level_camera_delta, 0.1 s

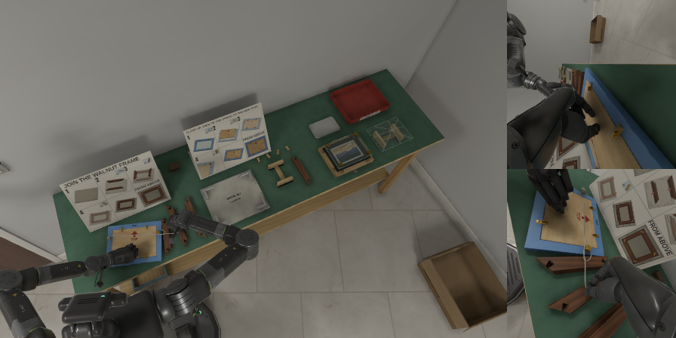R -340 1671 526, 16 98 -9, -88 19 43, 0, tips 15 43 125, 17 52 126, 6 45 63, -10 42 56, -22 42 51. L -554 1682 436, 2 76 65, -100 0 3, 5, tips 15 -32 124, 15 -62 125, 6 -44 75, -10 -40 66, -21 -39 59. Base. Camera 1709, 1 89 46, 100 -1 0

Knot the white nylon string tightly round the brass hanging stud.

R506501500499497499501t502515495i503485495m500499500r500500500l501499500 L499508499499500500505t503502500i501495501m500500500r500500500l500500500 B500500500
